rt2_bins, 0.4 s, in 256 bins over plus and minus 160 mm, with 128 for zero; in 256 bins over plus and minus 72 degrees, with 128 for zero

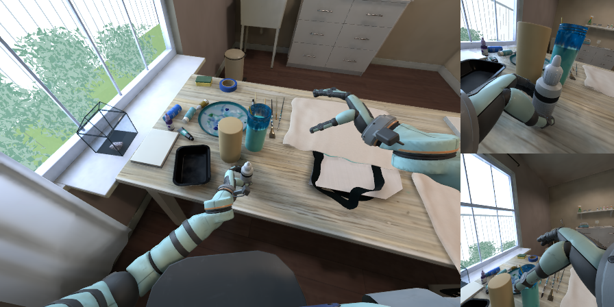R 437 -247 354, 45 76 -47, 88 -27 40, 81, tips 13 -10 103, 18 89 104, 3 90 105. L 440 -96 55, 33 -75 -57, -92 -40 0, 50, tips 13 -7 105, 18 -71 106, 4 -68 105. Camera 117 -9 632, 60 -6 -80, -9 -100 1

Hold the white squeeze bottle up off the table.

0 128 128 128 128 128 128 0 128 128 128 128 128 128 128 128 128 128 128 128 128 128 128 131 128 126 128 128 132 128 128 133 128
